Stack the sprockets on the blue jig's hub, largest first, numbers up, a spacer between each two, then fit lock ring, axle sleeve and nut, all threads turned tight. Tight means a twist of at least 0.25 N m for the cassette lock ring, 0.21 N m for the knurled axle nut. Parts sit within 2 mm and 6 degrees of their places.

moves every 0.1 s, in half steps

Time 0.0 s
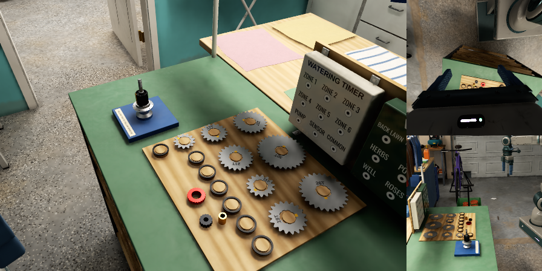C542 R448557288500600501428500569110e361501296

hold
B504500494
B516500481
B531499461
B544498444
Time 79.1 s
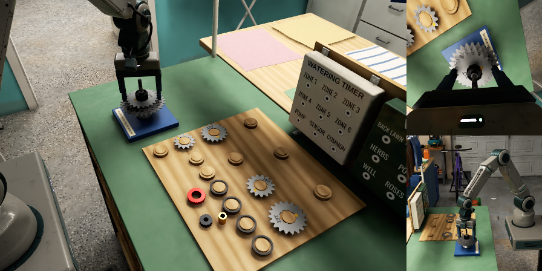C542 R459625429499600500401499490083e431513367

hold
hold
hold
R500490500
R500472500
R501444497
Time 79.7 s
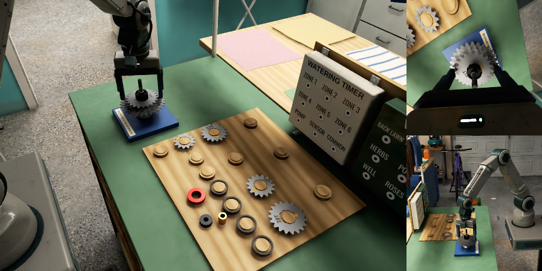C542 R459623429499600500401499490093e430512366

R503418497
R512414486500500500460
R522430471500502500460
R541462448500506500479
R559492425500512500500
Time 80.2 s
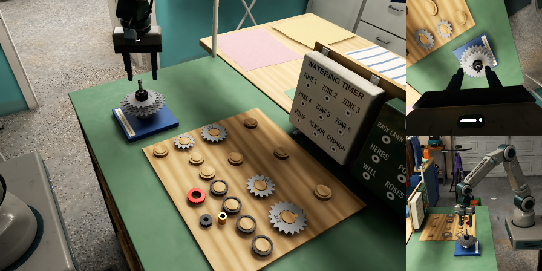C542 R463606423500600501400500491051e426507356

R573514406500516500500
R579524399499520498500
R581526398499520498500
R579526399499522498500
R580526396500522500500
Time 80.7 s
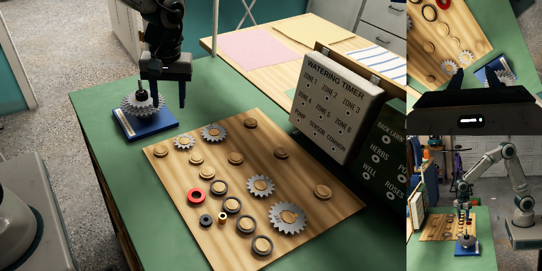C542 R482611398500600501400500508051e429505348

R580526396500522500500e525504487
R580526396500520500500
R579526399499520498500
R574532403499518498500
R567546413499516498500
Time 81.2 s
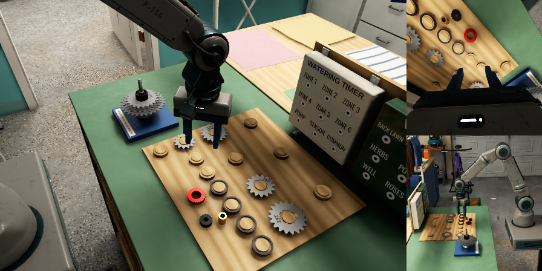C542 R502618372501600501403500525051e437507344

R552562434500510500500
R534574457
R517570478
R505552491
R502530499
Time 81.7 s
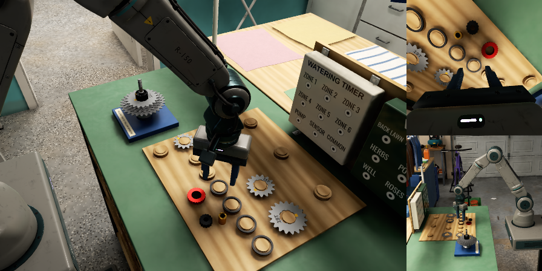C542 R510633362500600501405500530051e450514345

hold
hold
hold
hold
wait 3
R500512500
